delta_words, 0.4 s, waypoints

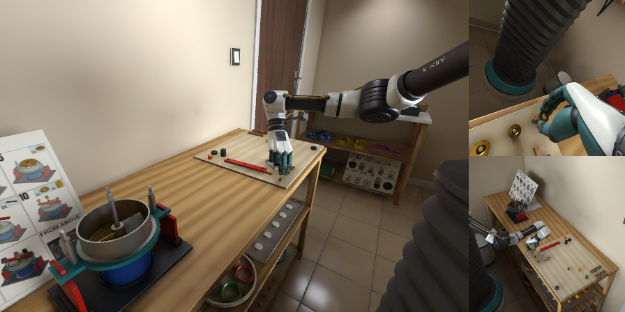R 175 369 703, 0 100 0, 8 0 -100, 17, tips 16 30 124, 23 61 125, 7 62 126, -10 40 61, -21 40 55. Base. Camera 425, 1 41 91, 100 -2 0

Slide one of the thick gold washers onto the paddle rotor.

R right 1 up 5 tipaway 0 close 14t501508498i500498500m500496499r500501497l500501498 B500500501
